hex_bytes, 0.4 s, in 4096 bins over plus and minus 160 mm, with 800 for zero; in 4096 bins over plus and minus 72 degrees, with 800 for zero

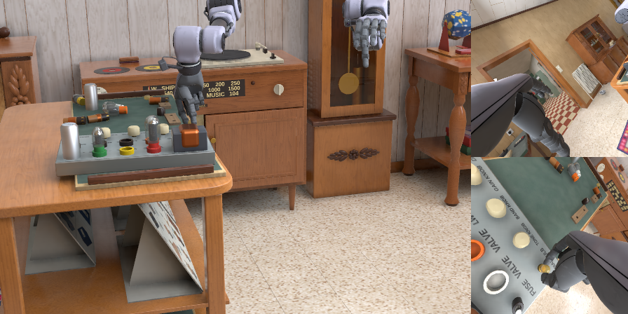R -131 494 1850, 26 91 -34, -35 41 84, 5, tips 15 33 124, 22 62 125, 5 45 63, -12 42 56, -28 39 51. L 332 323 1868, -13 80 -58, 27 59 76, 96, tips 15 12 123, 26 -105 124, 5 -106 125, -16 -106 122, -40 -102 103. Base. Camera 573, -1 31 95, 100 2 0

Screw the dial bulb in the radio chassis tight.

7F87F88068378C29B6FFF800800800800800800800800800800800800800800800800800800800800800000800800800800800800800800800800800800800800800800800800
